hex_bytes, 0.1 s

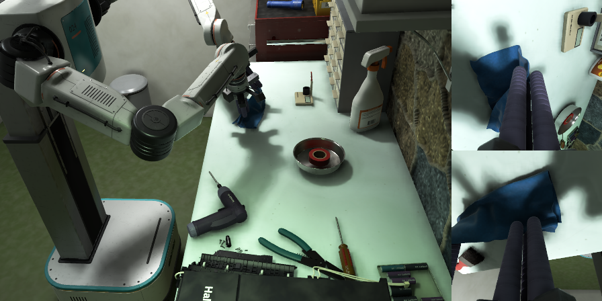R 7 768 1218, 12 96 27, 12 25 -96, 9. L 58 741 1338, 54 83 -12, 84 -54 3, 9. Camera 808, -4 61 79, 100 7 0

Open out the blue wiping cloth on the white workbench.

7FA8087DC7FC7F5820FFF7FE80D80D8207F67F6F6E
